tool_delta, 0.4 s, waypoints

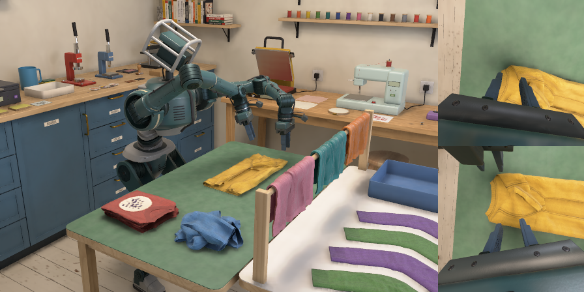R 152 634 1934, 33 93 -14, -24 -6 -97, 36. L 303 674 1915, 5 100 -4, -49 -1 -87, 36. Base. Camera 1534, 0 33 94, 100 0 0

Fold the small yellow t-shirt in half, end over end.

R497440550491510537500 L498507516500498505500 B500500500
